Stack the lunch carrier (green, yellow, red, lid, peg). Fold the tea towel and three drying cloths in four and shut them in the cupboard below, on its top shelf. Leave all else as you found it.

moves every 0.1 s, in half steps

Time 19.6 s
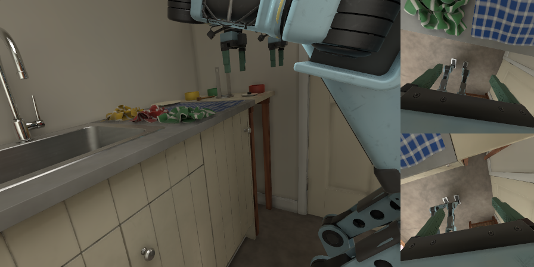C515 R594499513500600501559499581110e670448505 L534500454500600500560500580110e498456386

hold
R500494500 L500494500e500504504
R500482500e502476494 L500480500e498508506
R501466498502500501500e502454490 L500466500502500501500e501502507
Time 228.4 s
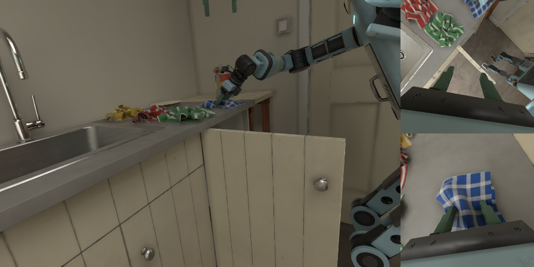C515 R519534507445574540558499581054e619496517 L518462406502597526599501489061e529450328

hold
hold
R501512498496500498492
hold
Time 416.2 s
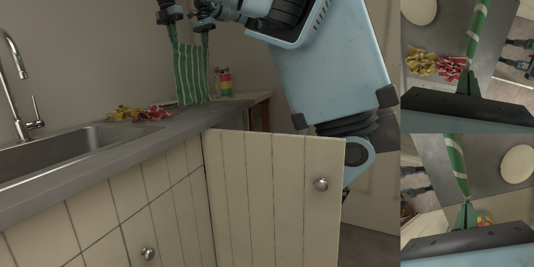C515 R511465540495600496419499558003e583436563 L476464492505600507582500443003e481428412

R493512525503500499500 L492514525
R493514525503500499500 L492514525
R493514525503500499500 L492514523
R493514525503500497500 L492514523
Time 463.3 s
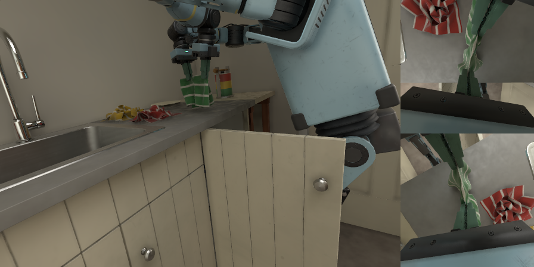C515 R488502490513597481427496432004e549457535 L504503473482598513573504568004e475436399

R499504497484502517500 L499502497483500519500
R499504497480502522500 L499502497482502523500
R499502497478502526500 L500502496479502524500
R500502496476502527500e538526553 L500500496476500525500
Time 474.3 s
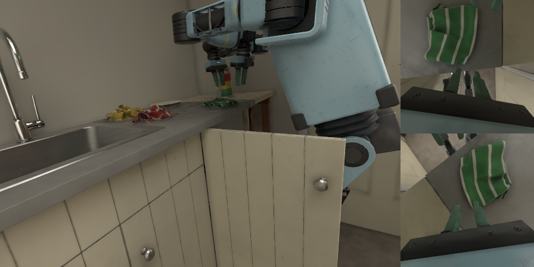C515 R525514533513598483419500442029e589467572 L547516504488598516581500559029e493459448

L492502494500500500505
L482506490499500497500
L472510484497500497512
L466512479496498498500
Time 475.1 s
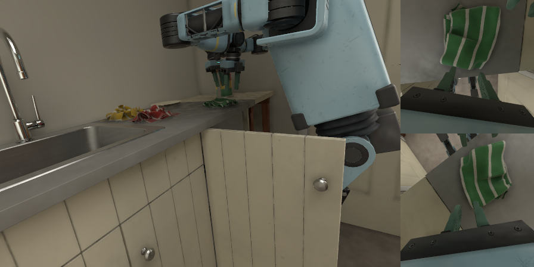C515 R525514533512598483419500442029e589467572 L534521497491599512580500560052e484462437

L469518480496500498500
L479522487
L485526494e493508491
L493528497e497508497
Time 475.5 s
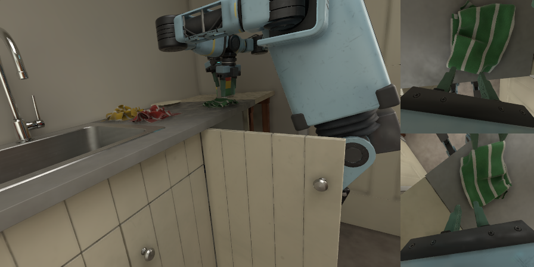C515 R525515533513598483419500442029e589467572 L530526494492599511580500560052e481465433

L496530500
L496530500
L496530498
L496528498
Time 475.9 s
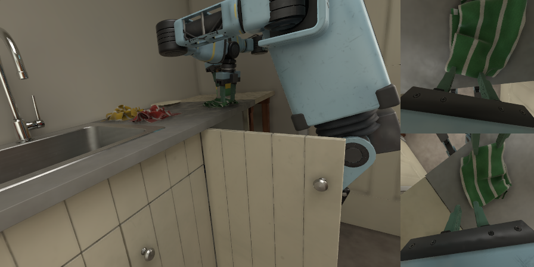C515 R525514533512598483419500442029e589467572 L529532494492599511580500560052e480468432

L497524501
L497516501
L500508500
L500504500
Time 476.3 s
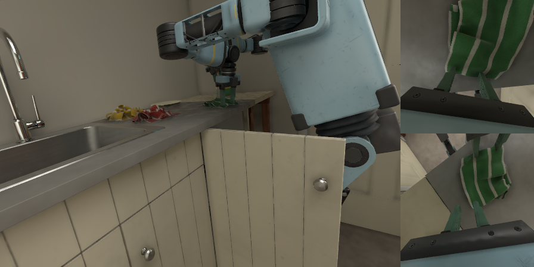C515 R525514533513598483419500442029e589467572 L529535494492599511580500560052e481471432

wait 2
L500502500
L500506500
L499508502
L499508502
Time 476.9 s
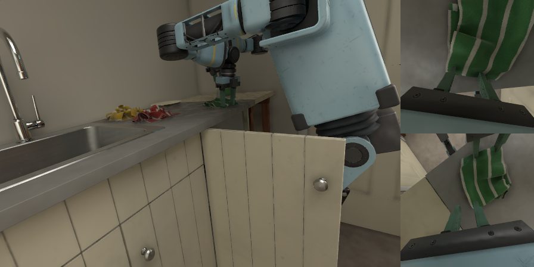C515 R525514533513598483419500442029e589467572 L529536494492599511580500560052e481471432

L500508500
L500508500498500499500
L498508499
hold
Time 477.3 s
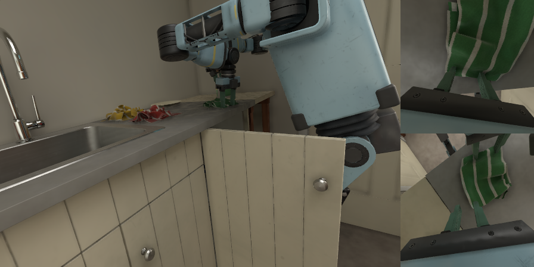C515 R526514533512598483419500442029e589467572 L529537494492599511580500560051e481472432

hold
hold
L498508499
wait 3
L498504499
R499498502 L498500499
R499494502 L499490497
R499490502502502501500 L500478496
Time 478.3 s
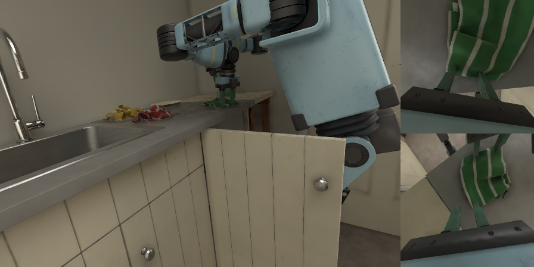C515 R525514533512598483419500442029e589467572 L528536494492599510580500560052e481472432

R499490502502504501500 L500468496502498501500
R499490502500504500500 L500464496
R497488501500504500500 L501464494
R497488501502504501500 L501464494
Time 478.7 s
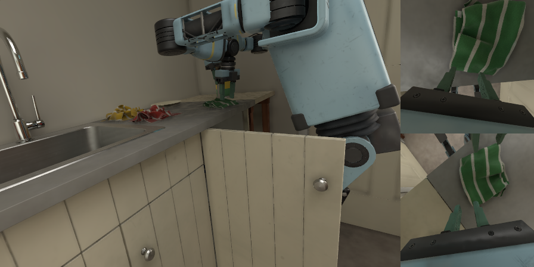C515 R525511534511598484417500444029e589466572 L528528493492599511579500561052e480468431

R498490499502506501500 L497466492500502500500
R500490500502508501500 L494466489502504501500
R498488499502516501500 L487468484502506501500
R498488499502524501500 L482470477502510501500
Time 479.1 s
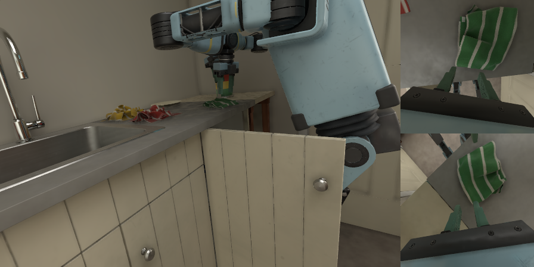C515 R525509534509598484412501453029e590465572 L526521490492599513582500558052e478464428

R498488499502528501500 L474472474504512502500e481476457
R498488499504530500500 L473472471504514502500
R496488498504530500500 L474472469504514502500
R496492498504530500500 L473474471504514502500
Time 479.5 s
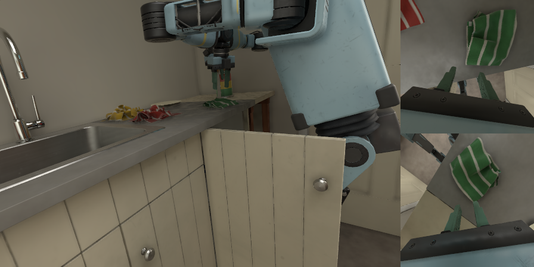C515 R524506533506599485404501471029e591463572 L521516484492598516587499550052e474459418

R497490501504532500500e506486502 L473472471504516502500
R498488499502532501500 L473472471504516502500
R498488499502530501500 L473472471504514502500
R498490499504530500500 L473472471504514502500
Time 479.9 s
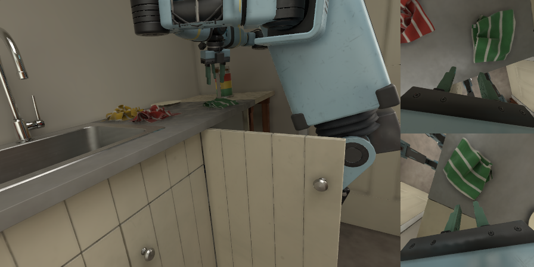C515 R524504533502599487400501497029e592461573 L515509477493598521592499538052e471457406

R497490501504532500500 L471472470504514502500
R498488499504532500500 L471472470506514502500
R498488499504532500500 L474472469505516504500
R498488499504530500500 L474472469503516503500
